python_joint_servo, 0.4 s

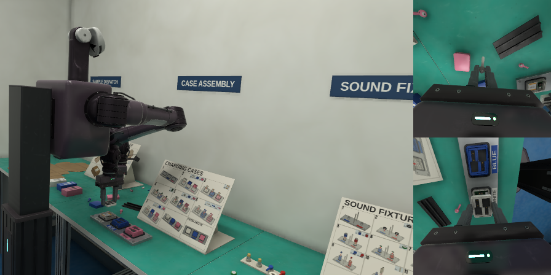R joints 87 -1 -117 121 -68 -16 120, 213 14 90, 0 0 -100, -100 0 0, 44. L joints 90 46 -118 117 -65 -12 136, 371 185 88, 0 0 -100, -37 -93 0, 14. Torso joints 784. Base. Camera -441 -1076 550, 76 64 -12, 65 -75 8
right.servo_j([1.521, -0.024, -2.042, 2.115, -1.185, -0.284, 2.095])
right.gripper.move(0.044)
left.servo_j([1.570, 0.807, -2.058, 2.034, -1.131, -0.212, 2.373])
left.gripper.move(0.014)
torso.move(0.784)
base.move(0.000, 0.000, 0.000)

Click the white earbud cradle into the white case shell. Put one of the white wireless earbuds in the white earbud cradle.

right.servo_j([1.520, -0.025, -2.043, 2.114, -1.185, -0.285, 2.094])
right.gripper.move(0.036)
left.servo_j([1.568, 0.795, -2.079, 2.021, -1.107, -0.218, 2.369])
left.gripper.move(0.012)
